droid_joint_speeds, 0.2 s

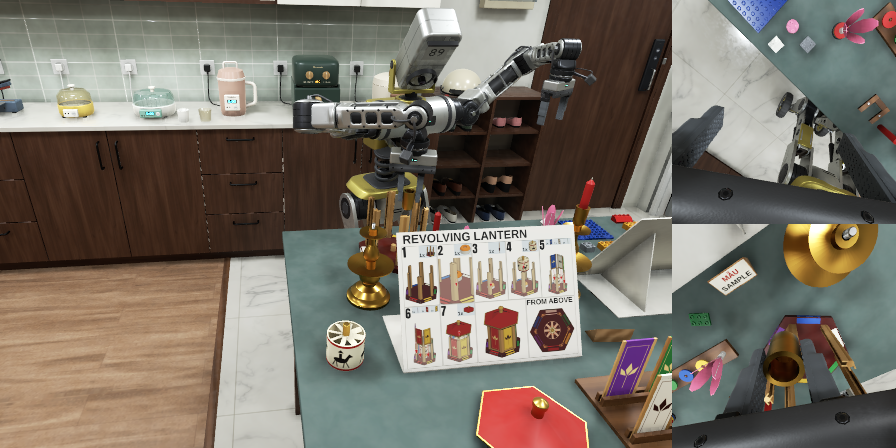R joints 116 51 -102 95 108 -97 -103, 451 -257 264, 0 1 -100, -55 -83 0, 32. L joints 8 122 18 108 -50 102 -140, 303 364 373, 0 0 -100, 25 -97 0, 110. Torso joints 390. Base. Camera 1336 -893 746, -79 39 -47, 42 90 3

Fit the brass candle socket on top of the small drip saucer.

[0.05, 0.24, 0.01, -0.51, -0.17, -0.29, -1.85, 1.00, 0.01, -0.01, -0.01, 0.01, -0.01, 0.00, 0.00, 0.00, 0.003, 0.000, 0.000, 0.00]
